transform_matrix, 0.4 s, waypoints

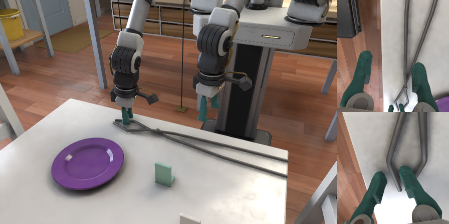R 552 -268 749, 0 -8 -100, 97 26 -2, 20. L 525 -21 825, -1 2 -100, 98 -20 -1, 58. Camera 1098 109 1227, -75 -33 -58, -39 92 -1
right matrix: -0.258 0.966 -0.002 0.552 0.963 0.257 -0.084 -0.268 -0.080 -0.024 -0.996 0.749; gripper: 0.020
left matrix: 0.204 0.979 -0.009 0.525 0.979 -0.204 0.019 -0.021 0.017 -0.013 -1.000 0.825; gripper: 0.058

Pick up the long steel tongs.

right matrix: -0.169 0.986 -0.009 0.510 0.982 0.167 -0.085 -0.264 -0.083 -0.023 -0.996 0.749
left matrix: 0.208 0.978 -0.015 0.525 0.978 -0.207 0.025 -0.021 0.021 -0.020 -1.000 0.824
